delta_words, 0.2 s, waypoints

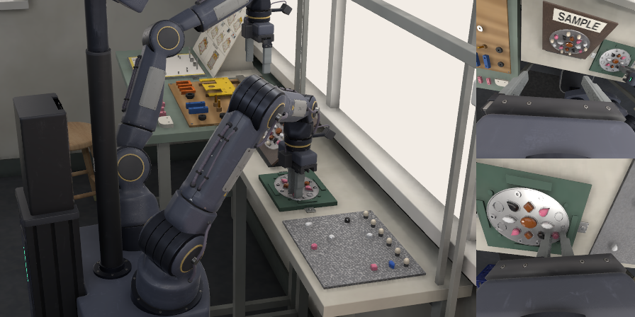R 150 832 1656, 0 100 0, 47 0 -88, 17. L 59 598 1989, 0 100 0, 37 0 -93, 110. Base. Camera 857, 0 41 91, 100 -1 0

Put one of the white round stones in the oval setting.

R right 1 up 20 near 2 tipaway 0 open 10 L right 0 B500500500
